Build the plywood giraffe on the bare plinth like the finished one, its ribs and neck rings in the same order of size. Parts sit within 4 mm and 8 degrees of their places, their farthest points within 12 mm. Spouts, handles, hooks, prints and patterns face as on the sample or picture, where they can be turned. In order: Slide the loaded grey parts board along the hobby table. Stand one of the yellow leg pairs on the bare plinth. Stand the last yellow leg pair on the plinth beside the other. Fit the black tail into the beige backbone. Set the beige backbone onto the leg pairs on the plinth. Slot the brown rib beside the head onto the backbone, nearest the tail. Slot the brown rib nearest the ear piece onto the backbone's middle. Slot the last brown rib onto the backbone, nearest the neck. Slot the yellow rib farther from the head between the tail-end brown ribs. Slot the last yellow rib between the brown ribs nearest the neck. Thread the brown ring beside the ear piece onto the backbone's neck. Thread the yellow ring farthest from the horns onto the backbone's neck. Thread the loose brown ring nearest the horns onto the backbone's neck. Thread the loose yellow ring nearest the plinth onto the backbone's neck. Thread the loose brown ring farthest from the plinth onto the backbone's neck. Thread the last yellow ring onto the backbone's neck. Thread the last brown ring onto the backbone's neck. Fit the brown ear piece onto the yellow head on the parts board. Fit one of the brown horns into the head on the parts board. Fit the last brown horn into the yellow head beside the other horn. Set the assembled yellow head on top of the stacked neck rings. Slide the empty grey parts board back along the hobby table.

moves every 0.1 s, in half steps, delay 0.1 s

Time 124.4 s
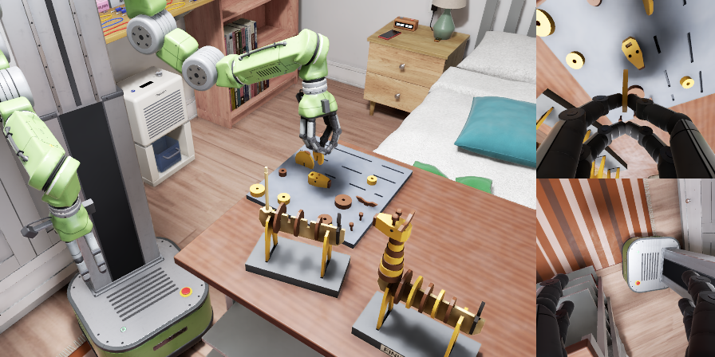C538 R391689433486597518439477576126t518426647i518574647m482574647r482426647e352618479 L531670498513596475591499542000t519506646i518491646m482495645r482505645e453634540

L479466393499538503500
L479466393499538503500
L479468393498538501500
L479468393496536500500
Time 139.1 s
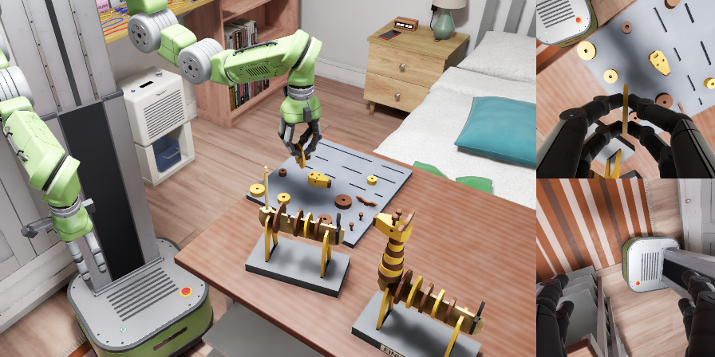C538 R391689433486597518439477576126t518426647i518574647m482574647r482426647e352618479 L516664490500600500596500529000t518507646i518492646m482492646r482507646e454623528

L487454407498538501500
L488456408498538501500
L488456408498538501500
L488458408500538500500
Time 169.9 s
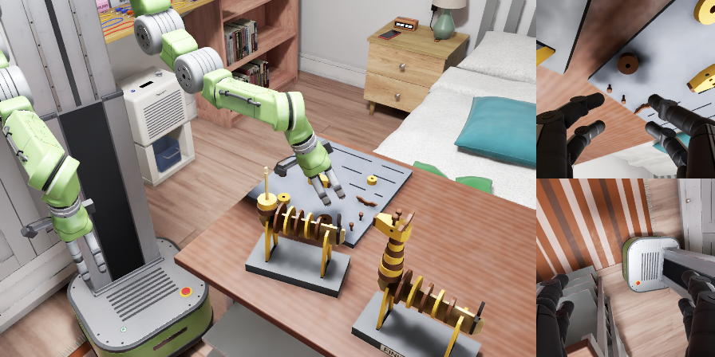C538 R391689433486597518439477576126t518426647i518574647m482574647r482426647e351618479 L534681470542591508483499598050t518533647i518468647m482467647r482533647e453625517

L503564498500502500500
L500544496
L500528496
L500516496
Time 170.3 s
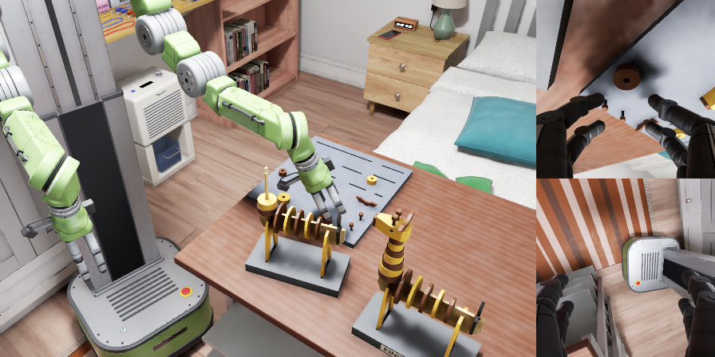C538 R391689433486597518439477576126t518426647i518574647m482574647r482426647e351618479 L535693471542591507484499599050t518533647i518468647m482467647r482533647e454628517

hold
hold
hold
L500518496
L501534497
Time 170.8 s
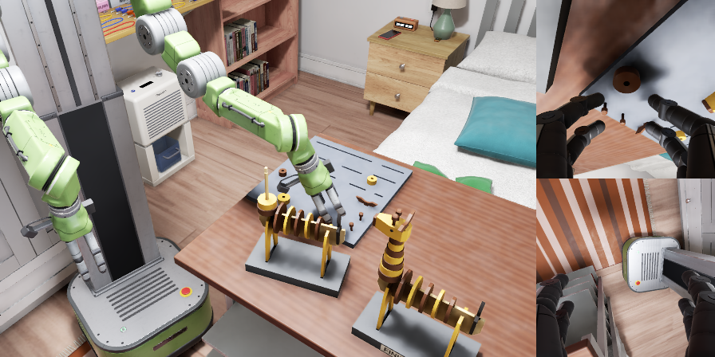C538 R391689433486597518439477576126t518426647i518574647m482574647r482426647e351618479 L535694471542591507484500599050t518533647i518468647m482467647r482533647e454628517

L501540497
L500536496t500497500i500503500m500503500r500497500
L500528496t500492500i500509500m500508500r500492500
L501518497t500488500i500513500m500512500r500488500
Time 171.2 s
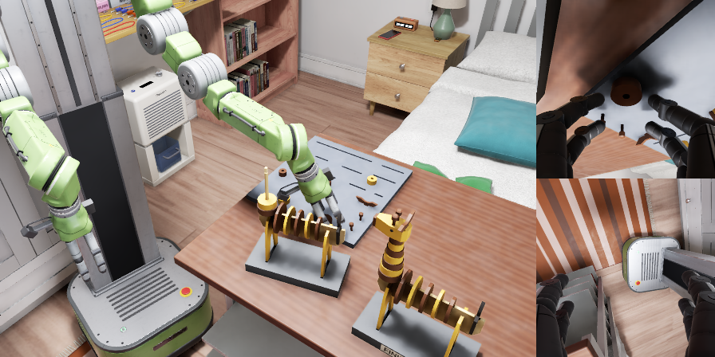C538 R391689433486597518439477576126t518426647i518574647m482574647r482426647e351618479 L535701471542591507484500599049t518533647i518468647m482468647r482532647e455629516

Lt500497500i500502500m500502500r500498500
Lt500496499i500506498m500506498r500494498
L498506497t500493497i500512496m500509497r500491497
L500502496t500491497i500514495m500512496r500488496
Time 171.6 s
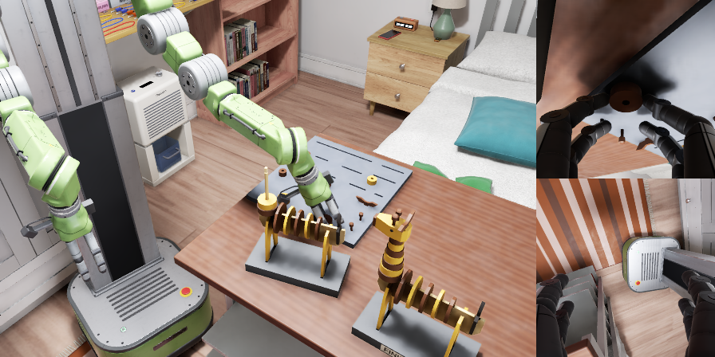C538 R391689433486597518439477576126t518426647i518574647m482574647r482426647e351618479 L535702471542591507484500599036t518526647i518474647m482475646r482525646e455629516

L500492496i500513496
L501476497t500490497i500514496m500506498r500494498
L500450496m500503500r500497500
L500426496
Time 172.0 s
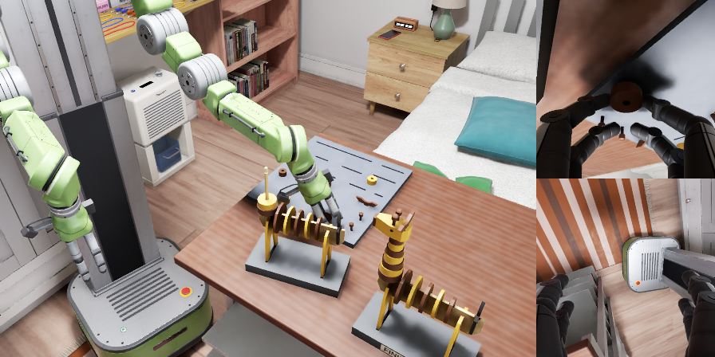C538 R391689433486597518439477576126t518426647i518574647m482574647r482426647e351618479 L535700471542591507484500599033t518525646i518476646m482487643r482513643e454629517

L491408489
L481402483500496500500e493488508
L469404474500494500500e495486498
L460408465501492502500
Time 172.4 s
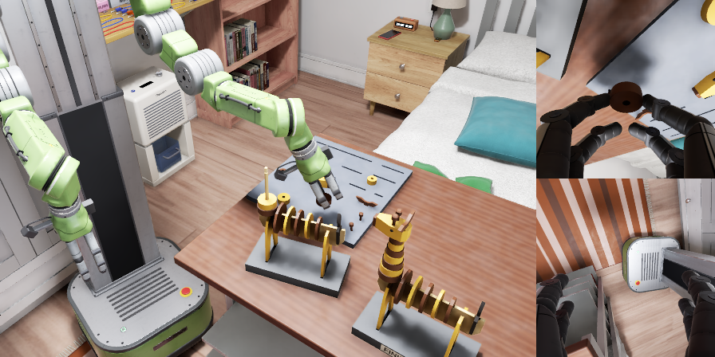C538 R391689433486597518439477576126t518426647i518574647m482574647r482426647e351618479 L534684470542591507484500599033t518525646i518476646m482488643r482512643e452626517

L453410460501490502500
L450412459503490501500
L450414459503490501500
L449414458501488502500
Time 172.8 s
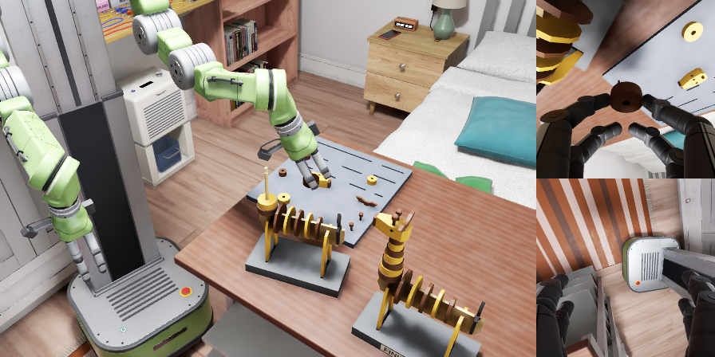C538 R391689433486597518439477576126t518426647i518574647m482574647r482426647e352618479 L524661463542590509477501597033t518525646i518476646m482489643r482511643e450620513

L448416456501488502500
L444418453501488502500
L444430453501488502500
L445444455501490502500
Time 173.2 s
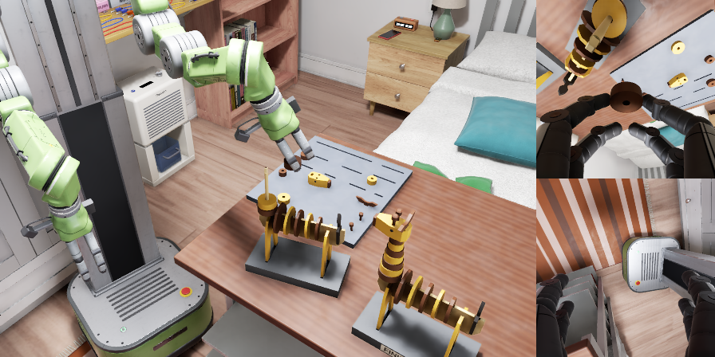C538 R391689433486597518439477576126t518426647i518574647m482574647r482426647e351618479 L512642455540591513469500595033t518525646i518476646m482489643r482511643e447609506

L452466458500490500500
L459486463500492500500
L472502474501494502500
L486510483
